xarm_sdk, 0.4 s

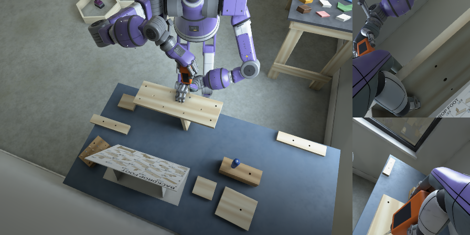R 435 11 400, 6 9 -99, 42 90 10, 34, tips 1 21 122, 19 68 125, 6 73 126, -13 73 121. L 461 -39 172, 97 -26 -1, 5 23 -97, 12, tips 15 -33 124, 21 -61 125, 3 -58 125, -13 -56 122. Base. Camera 1005 95 1194, -40 -12 -91, -12 99 -8
right.set_servo_cartesian([435.2, 10.9, 399.8, 174.1, 0.9, 154.7])
right.set_gripper_position(301)
right.move_thumb(1.4, 21.3, 122.1)
right.move_index(19.2, 67.6, 124.7)
right.move_middle(5.6, 73.1, 125.9)
right.move_ring(-12.6, 73.2, 121.5)
left.set_servo_cartesian([460.9, -38.5, 171.8, -90.6, 13.8, -105.0])
left.set_gripper_position(106)
left.move_thumb(15.0, -32.6, 124.4)
left.move_index(20.5, -60.8, 125.0)
left.move_middle(3.5, -58.4, 125.0)
left.move_ring(-12.7, -55.8, 122.0)
base.move(0.0, 0.0, 0.0)

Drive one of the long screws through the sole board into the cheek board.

right.set_servo_cartesian([434.6, 10.7, 401.2, 174.1, 0.9, 154.6])
right.set_gripper_position(165)
right.move_thumb(18.9, 72.3, 98.4)
right.move_index(19.8, 37.3, 111.2)
right.move_middle(4.8, 53.1, 118.5)
right.move_ring(-9.2, 68.4, 120.5)
left.set_servo_cartesian([460.1, -33.2, 173.4, -89.8, 12.1, -104.8])
left.set_gripper_position(0)
left.move_thumb(18.2, -83.4, 91.5)
left.move_index(19.5, -30.2, 108.3)
left.move_middle(4.7, -44.5, 118.3)
left.move_ring(-11.7, -49.1, 119.2)
